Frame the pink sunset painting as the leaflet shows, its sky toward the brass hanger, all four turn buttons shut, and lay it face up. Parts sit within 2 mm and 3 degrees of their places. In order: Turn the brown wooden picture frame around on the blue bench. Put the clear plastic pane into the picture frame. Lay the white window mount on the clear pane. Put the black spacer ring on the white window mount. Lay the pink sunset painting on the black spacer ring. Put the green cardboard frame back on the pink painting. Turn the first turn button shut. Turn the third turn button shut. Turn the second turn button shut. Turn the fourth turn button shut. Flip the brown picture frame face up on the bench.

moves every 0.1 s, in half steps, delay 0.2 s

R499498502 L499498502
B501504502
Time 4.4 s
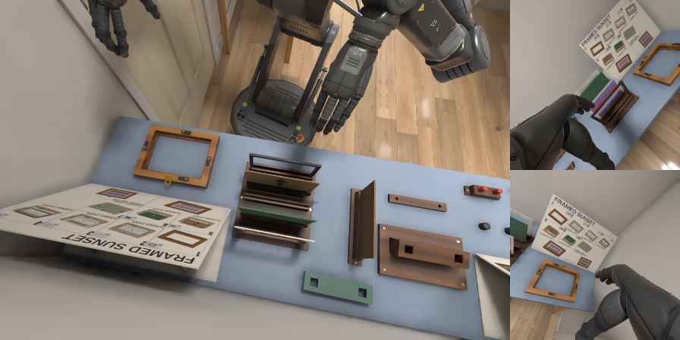C570 R444588363500600500454500411096t515488623i521606624m504606625r487607622l472604602e419592431 L543609333500600500546500589096t515512623i521394624m504394625r487393622l472396602e622601362

B503514505
B506527510
B509540515
B511549519
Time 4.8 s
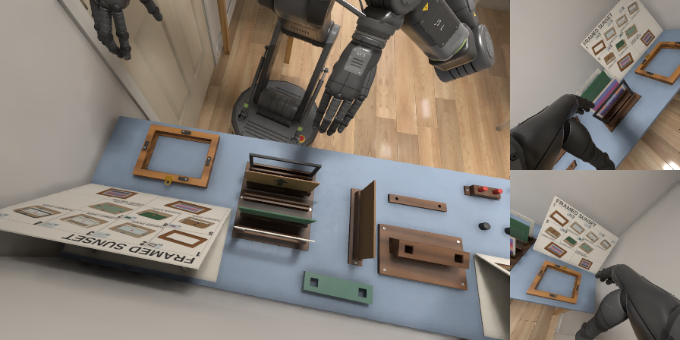C570 R449588359501600500455500411096t515488623i521606624m504606625r487607622l472604602e424592425 L548608331500600500545500590096t515512623i521394624m504394625r488393622l472396602e628601360

B511554520
B511554520
B511550519
B509543517
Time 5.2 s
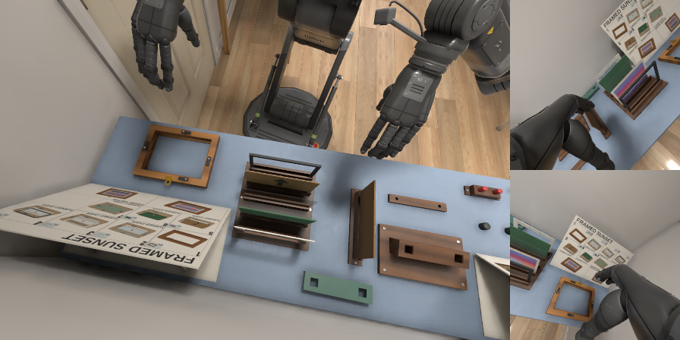C570 R471588340500600500460500408096t515488623i521606624m504606625r487607622l472604602e439592409 L572609317500600501540500592096t515512623i521394624m504394625r487393622l472396602e645601353

B507532513
B504519507
hold
hold
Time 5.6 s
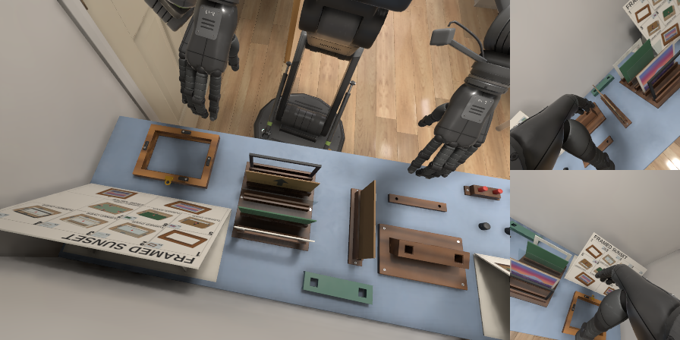C570 R491588326500600500465500406096t515488623i521606624m504606625r487607622l472604602e457592391 L593609308499600501535500594096t515512623i521394624m504394625r487393622l472396602e666602345

hold
hold
hold
hold
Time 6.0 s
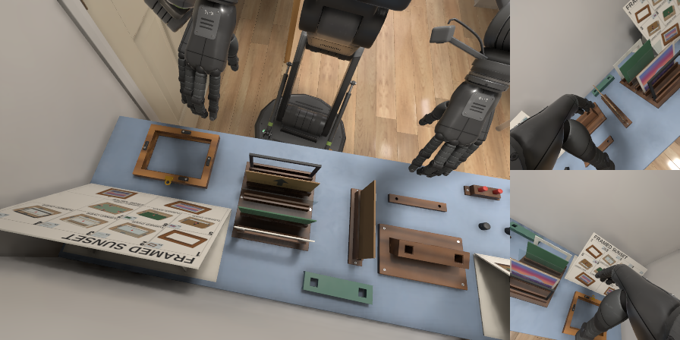C570 R489588327500600500464500407096t515488623i521606624m504606625r487607622l472604602e457592392 L591608309500600500536500593096t515512623i521394624m504394625r487393622l472396602e666602346

hold
R498498504
hold
hold
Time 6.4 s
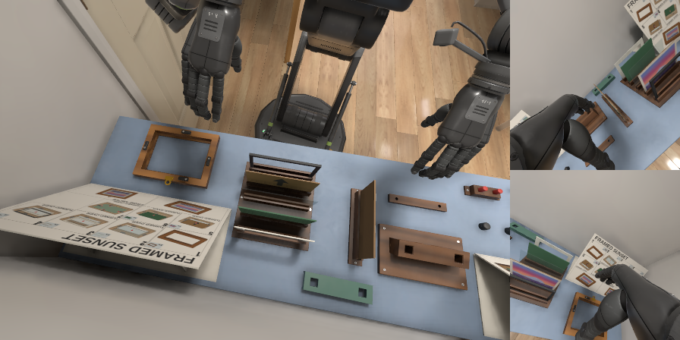C570 R490588326500600500465500406096t515488623i521606624m504606625r487607622l472604602e458592391 L592609308500600500535500594096t515512623i521394624m504394625r487393622l472396602e667601346

hold
Rr500497501
Ri501500500m501500500r500476499l501488505
Ri502500500m502500500r501442481l505457504
Ri502500500r502441455l507438480
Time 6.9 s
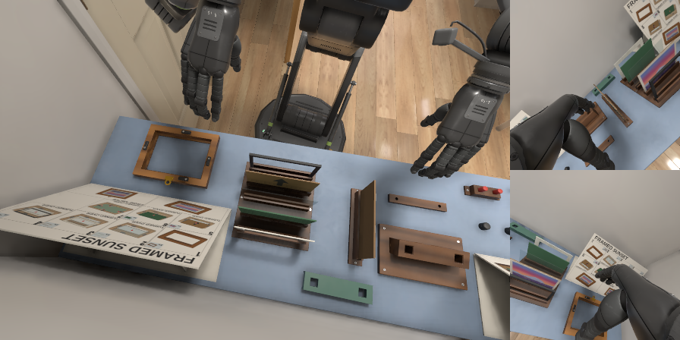C570 R490588326500600500465500406096t515488623i521606624m504606625r487606622l472604602e458592391 L592609308500600500535500594096t515512623i521394624m504394625r487393622l472396602e666602346

Rr503463450l505451456
Rl503479459
Rr501499489l501498478
Rl500501492
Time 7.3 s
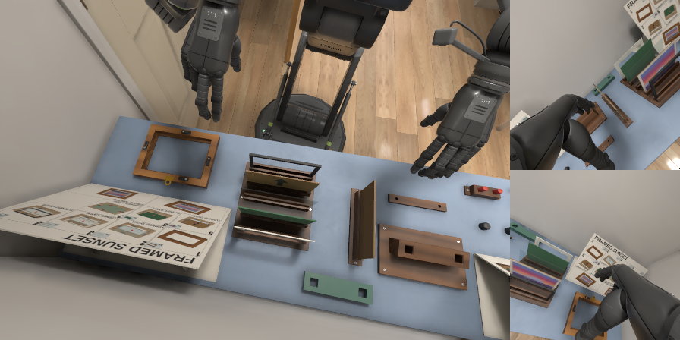C570 R490588326500600500465500407096t515488623i523605624m506606625r489541581l478540584e458592391 L592609308500600500535500594096t515512623i521394624m504394625r487393622l472396602e666602346

R495500502500502500500t500503501i500493501m500496500r500501496l500501495
R476508504500510500500t500509501i500488501m500491500e482492518
R454516506500520500500t500511501i501486501m500488500e464480536
R436522508500528500500t500511500i501488500m500488500e452470550
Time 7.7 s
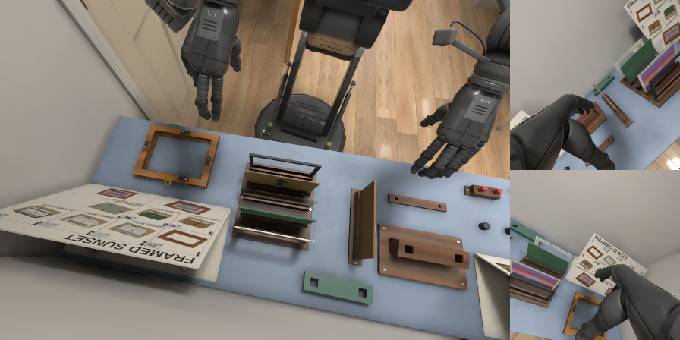C570 R490588326500600500464500407096t515488623i523603625m506605625r490540569l479539561e458592391 L592609308500600500535500594096t515512623i521394624m504394625r487393622l472396602e666602346

R422526508500532500500t500511500i500489500m500488500e449462557
R415530509500536500500t500513500i500489500m500488500e457466554
R417530510498536499500t500514500i500489500m500488500e472486546
R415530509497536501500t500512500i500495500m501488500e483500538
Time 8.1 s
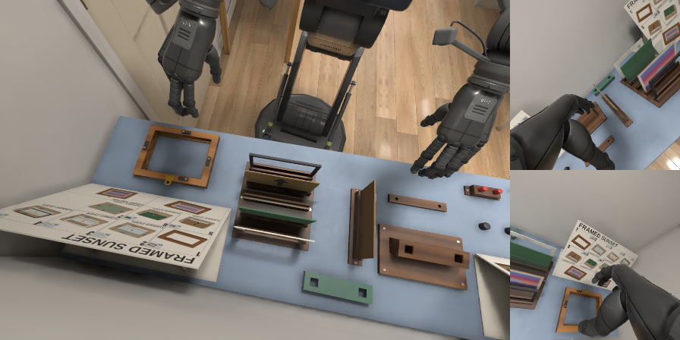C570 R477593327500600501447500415071t515502624i524586626m506590625r490540566l479539559e448586401 L592609308500600500535500594096t515512623i521394624m504394625r487393622l472396602e666601346

R416530507500536500500t500504500i500495500m501495500e487502529
R416530507500538500500t500502500m500496500
R418530508499538502500t500503500
R418530508499536502500t500506499i500497499m500496499r500500499
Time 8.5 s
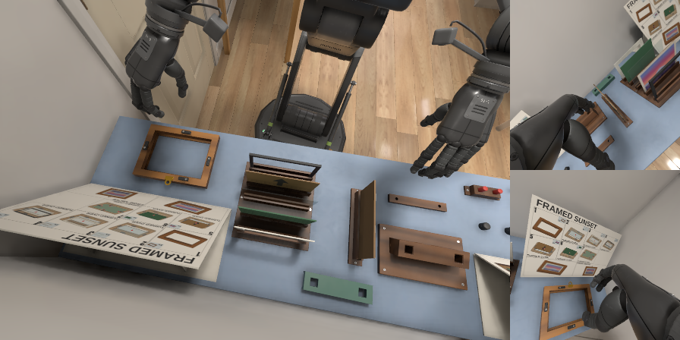C570 R456601329501600500423501436045t515516624i524576626m507576625r490540566l479539559e443584411 L592609308500600500535500594096t515512623i521394624m504394625r487393622l472396602e666602346

R418530508499536502500t499500500i500500499m500499500r499500500
R420534507499536502500t500501500
R428538506500536500500t500499500i500501500
R438544507500538500500i500500501
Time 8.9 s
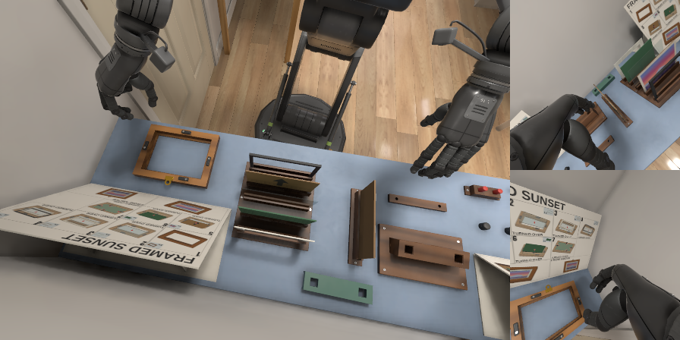C570 R439607330500600500410500457038t515520624i524573625m506573625r490540566l479539559e443585413 L592609308500600500535500594096t515512623i521394624m504394625r487393622l472396602e666602346

R453552505499536502500r501500500
R464564504501536503500
R476570504501536503500e516520481
R487578503499536502500
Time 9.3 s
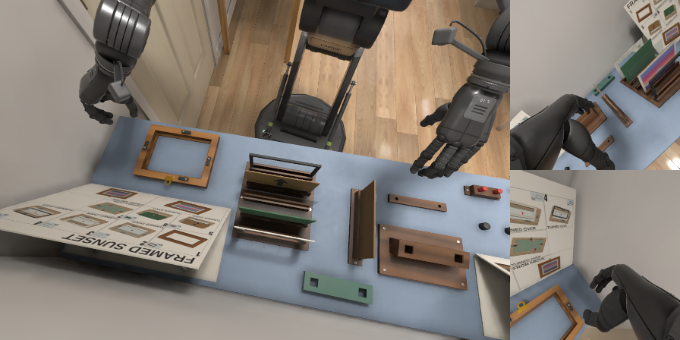C570 R424619331500600500401500487040t515519624i524574626m506574625r490540566l478539559e445590411 L592609308500600500535500594096t515512623i521394624m504394625r487393622l472396602e666602346

R495582502499534502500
R499582502500524500500
R502574501500514500500
R502556501
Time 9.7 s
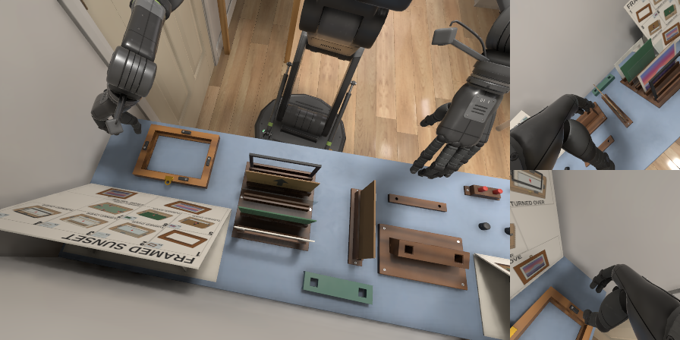C570 R421635331500600500401500511040t515519624i524574626m506574625r490540566l479539559e449594407 L592609308500600500535500594096t515512623i521394624m504394625r487393622l472396602e666602346

R502536501
R501516503
hold
hold
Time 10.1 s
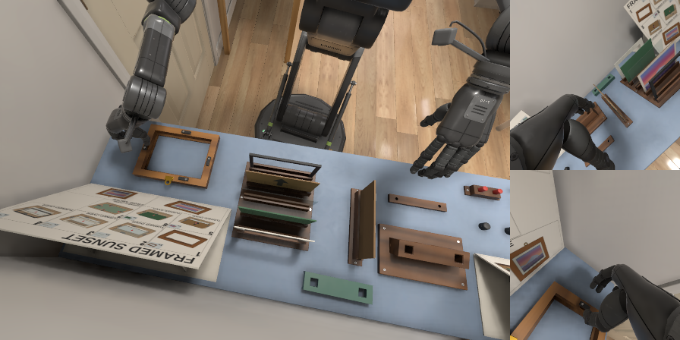C570 R421649331500600500402500517040t515519624i524574626m506574625r490540566l479539559e452600406 L592609308500600500535500594096t515512623i521394624m504394625r487393622l472396602e666601346

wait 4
R501496503
hold
hold
R505516503
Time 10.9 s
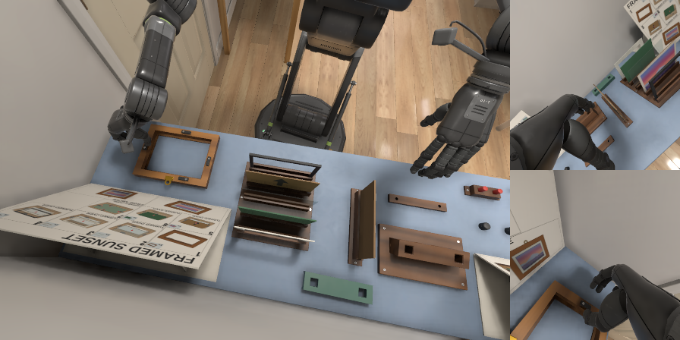C570 R421649331500600500401500517040t515519624i524574626m506574625r490540566l479539559e452600406 L592609308500600500535500594096t515512623i521394624m504394625r487393622l472396602e666601346

R508534502
R508538502
R506536501
R504532502500502500500e505506498
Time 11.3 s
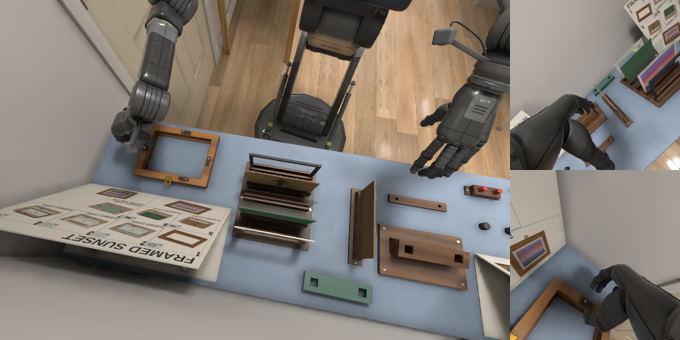C570 R422654331500600500401500517040t515519624i524574626m506574625r490540566l479539559e454602406 L592609308500600500535500594096t515512623i521394624m504394625r487393622l472396602e666601346

R502526501
R499514502
hold
hold
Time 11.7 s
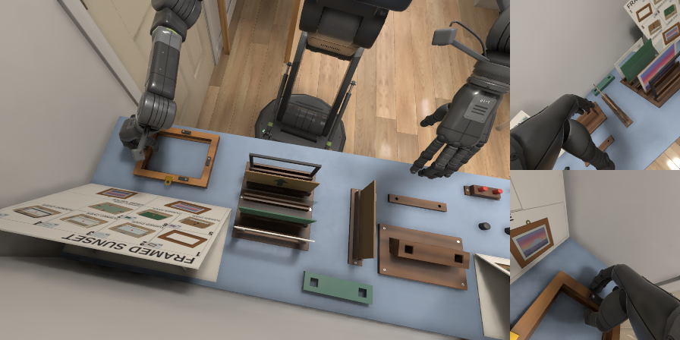C570 R423660331500600500402500518040t515519624i524574626m506574625r490540566l479539559e455603405 L592609308500600500535500594096t515512623i521394624m504394625r487393622l472396602e666602346

Rt500502501i500496500m500497500
Rt500504501i500494500m500495500
Rt500505500i500494500m500495500
Rt500506500i500494500m500495500
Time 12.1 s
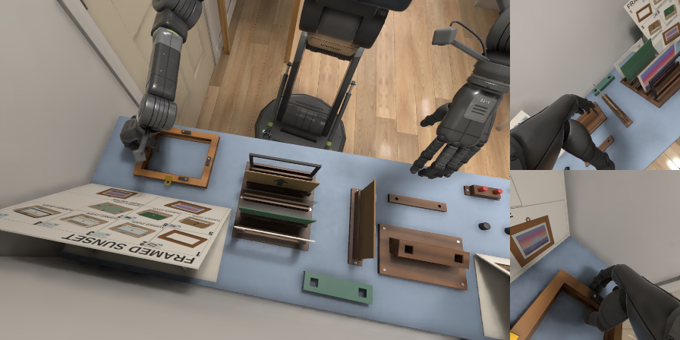C570 R423661331500600500402500518035t515521625i524571626m506571625r490540566l479539559e455603406 L592609308500600500535500594096t515512623i521394624m504394625r487393622l472396602e666602346

Rt500506500i500494500m500495500
Ri500499500m500495500
Rt500505500m500495500
Rt500505500m500495500
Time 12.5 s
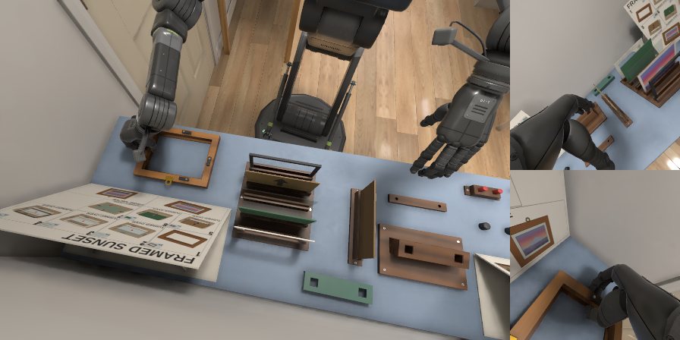C570 R423661331500600500402500518024t515527625i524565626m506566625r490540566l479539559e455603406 L592609308500600500535500594096t515512623i521394624m504394625r487393622l472396602e666602346

Rt500505500m500500499
Rt500506500
R502498501t500507498i499495499m500495498
Rt502518494i499489497m500489497r500500497l500500498
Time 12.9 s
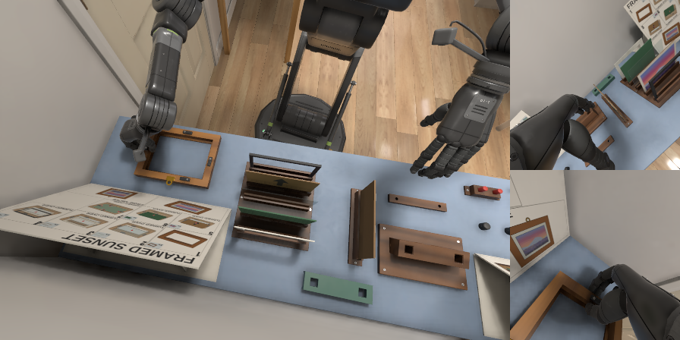C570 R423661331500600500402500518019t515531625i524567626m506564625r490540566l479539559e455603406 L592609308500600500535500594096t515512623i521394624m504394625r487393622l472396602e666602346

Rt503527488i498485495m499483494
Rt503529487i498486495m499483493r500500497l501500497
Rt503530486i498486495m499483492r500500497
Rl501501498
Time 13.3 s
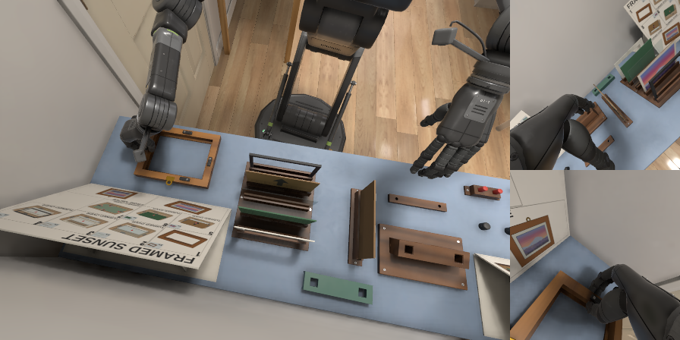C570 R423661331500600500402500518013t515534624i524563625m507563625r491540563l479539557e455603406 L592609308500600500535500594096t515512623i521394624m504394625r487393622l472396602e666602346

Rr499500497l500501498
Rt503529487r499500497l500500498
Rl500500498
Rm498482492r500501497l500501498
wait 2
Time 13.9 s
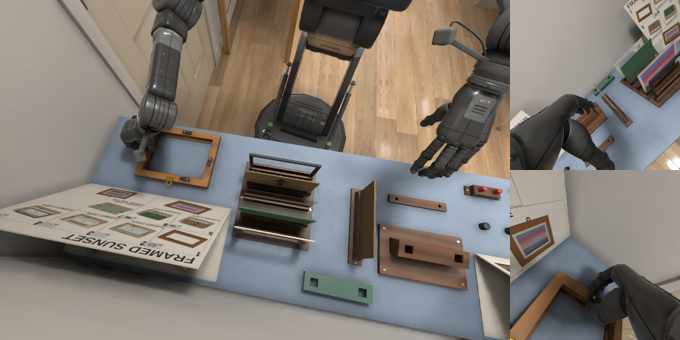C570 R423661331500600500402500518013t515534624i524563625m508562625r490540559l479540553e455603405 L592609308500600500535500594096t515512623i521394624m504394625r487393622l472396602e666602346

R500496500498490499500r500501499l500501498
R501496498498480499500
R504496497500474500500
R504496496500466500500r500501499
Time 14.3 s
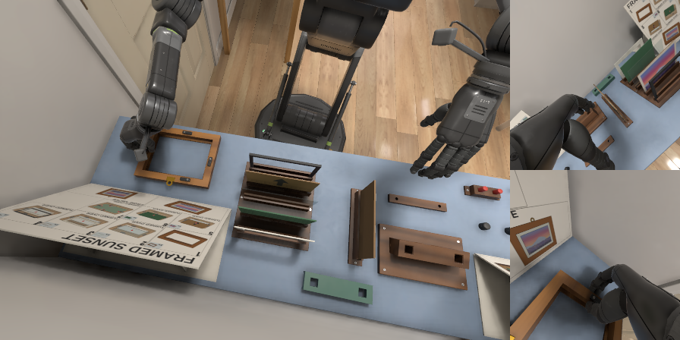C570 R423661331500600500401500511013t517534624i524563625m508562625r490542557l478542551e454603407 L592609308500600500535500594096t515512623i521394624m504394625r487393622l472396602e666602346

R506496492500462500500
R507496490498462499500
R511496488498462499500t499530487m497485493
R512496486500462500500
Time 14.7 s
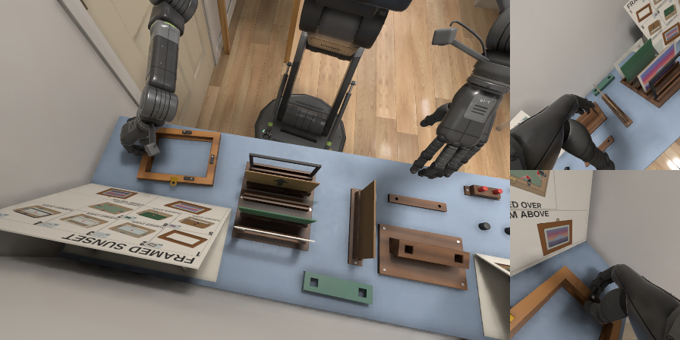C570 R424661329500600500401500487013t519534624i524563625m508560625r490542556l478542550e452603411 L592609308500600500535500594096t515512623i521394624m504394625r487393622l472396602e666602346

R514498480500462500500
R514498476499462502500t498530486m500486493
R516496472498462499500e493488501
R518496473498462499500
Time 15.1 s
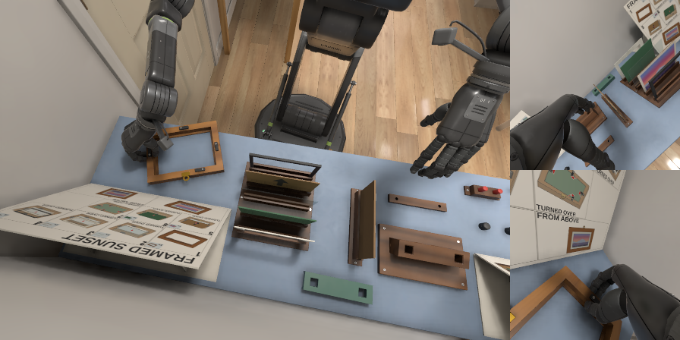C570 R427661324500600500410500456013t518534624i523563625m505560625r490543556l478542550e450602414 L592609308500600500535500594096t515512623i521394624m504394625r487393622l472396602e666602346

R520496474500462500500
R524496474500462500500t497529487
R525496477498462499500
R527498478498462499500
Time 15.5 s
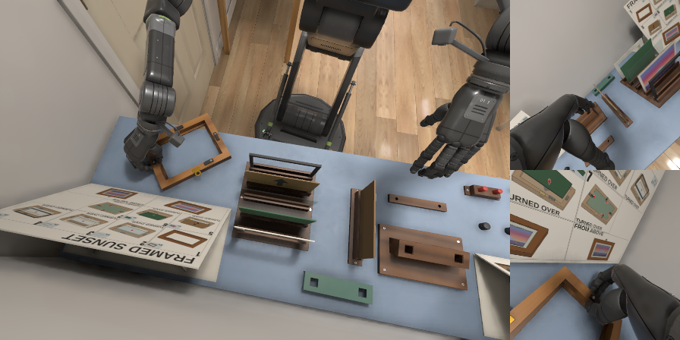C570 R431660319500600500424500435013t518534624i524563625m506560625r490543556l478542550e449600414 L592609308500600500535500594096t515512623i521394624m504394625r487393622l472396602e666602346

R528496480498464499500
R531496482500462500500
R530496484500462500500
R532498485498462499500
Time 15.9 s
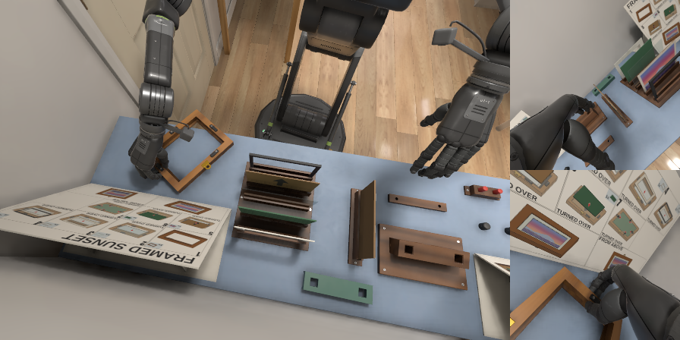C570 R438660313500600500449500414013t517534624i524563625m506560625r490543556l478542550e449599413 L592609308500600500535500594096t515512623i521394624m504394625r487393622l472396602e666602346

R533498488498462499500
R536496491500462500500t497529487i498486496
R535496493500462500500
R537498494500462500500e497490492
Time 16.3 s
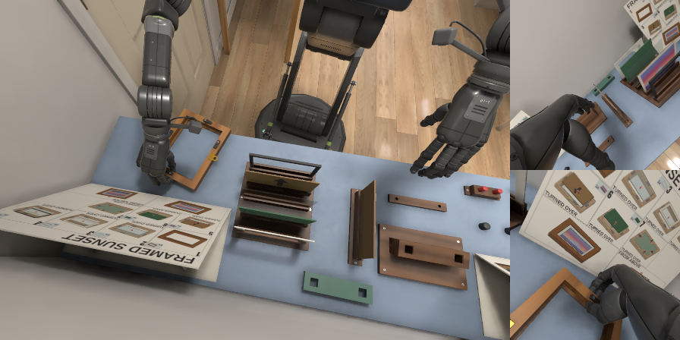C570 R445660310500600500475500403013t517534624i524563625m506561625r490543556l478542550e449598411 L592609308500600500535500594096t515512623i521394624m504394625r487393622l472396602e666602346

R536496496500462500500
R536496500500462500500
R537496503501462498500
R536498505501462498500
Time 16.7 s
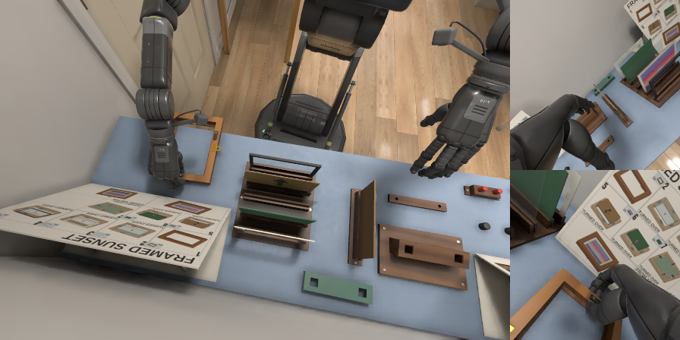C570 R452660309500600500500500400013t516533624i523563625m506561625r490543556l478542550e449597410 L592609308500600500535500594096t515512623i521394624m504394625r487393622l472396602e666602346

R535498506500462500500
R536498509500462500500t497529487i499487495
R534496513500462500500
R533496514500462500500
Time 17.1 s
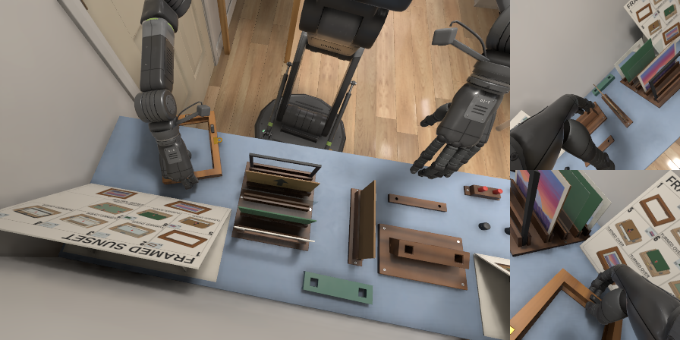C570 R460660310500600500529500404013t516533624i523562625m506561625r490543556l478542550e450597409 L592609308500600500535500594096t515512623i521394624m504394625r487393622l472396602e666602346

R532498516500462500500
R531498518501462498500i498490496m499484492
R530496520501460498500
R528496521500462500500
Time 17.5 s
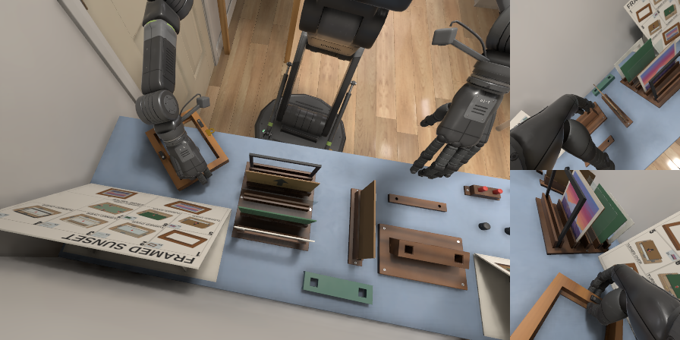C570 R468660314500600500558500418013t513533624i524561625m506562625r490543556l478542550e451598407 L592609308500600500535500594096t515512623i521394624m504394625r487393622l472396602e666602346

R525498522500462500500
R525498522500462500500t501530487m499483492
R521496517500462500500
R518496513500462500500
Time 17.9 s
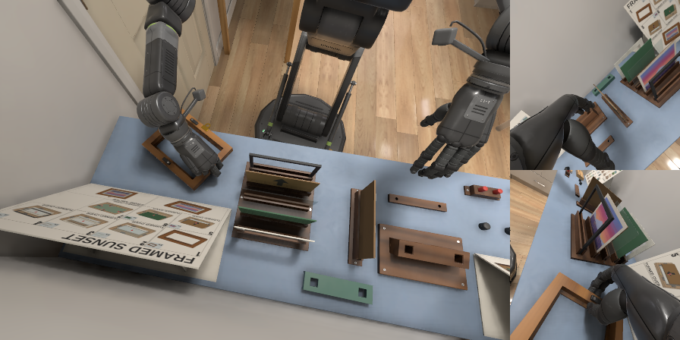C570 R473661317500600500577500436013t513533624i524561625m506562625r490543556l478542550e452599406 L592609308500600500535500594096t515512623i521394624m504394625r487393622l472396602e666602346

R514498512502462501500e510492476
R512500511503462499500e513492473
R509498509501466498500e513494473
R507498508500468500500
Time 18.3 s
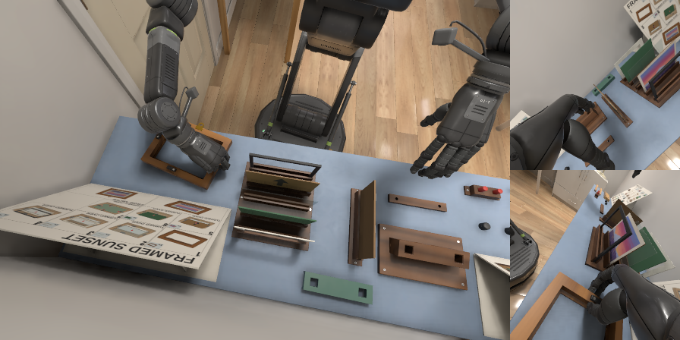C570 R476661320500600500592500461013t514533624i524562625m507562625r490543556l478542550e453599403 L592609308500600500535500594096t515512623i521394624m504394625r487393622l472396602e666602346

R504498506500476500500
R503498504500484500500
Rt502530487i498489497
hold
